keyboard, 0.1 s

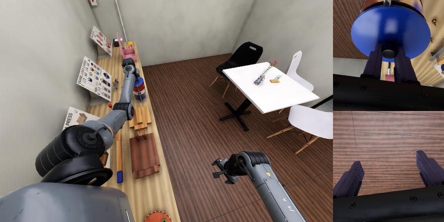R 315 734 91, 0 100 0, -50 0 87, 94. L -266 615 792, -5 91 42, -99 0 -10, 25. Base. Head 60 54. Camera 823, 0 81 59, 100 0 0

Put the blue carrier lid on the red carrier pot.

L> d1 f3 x25
